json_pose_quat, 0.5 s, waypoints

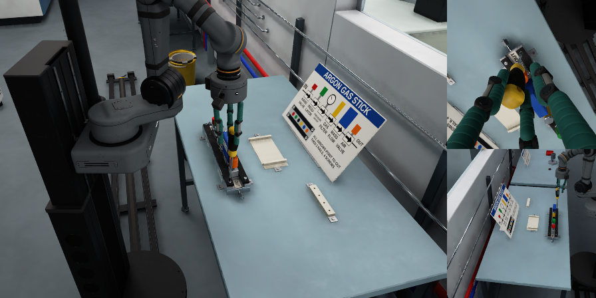R 392 3 221, 1 0 -100, -91 -41 -1, 37. Base. Camera 384 -911 846, -1 81 -59, 100 1 0
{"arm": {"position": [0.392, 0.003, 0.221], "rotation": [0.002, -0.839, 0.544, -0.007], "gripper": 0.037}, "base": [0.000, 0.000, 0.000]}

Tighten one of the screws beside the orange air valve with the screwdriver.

{"arm": {"position": [0.392, 0.004, 0.213], "rotation": [0.003, -0.789, 0.615, -0.007], "gripper": 0.028}}
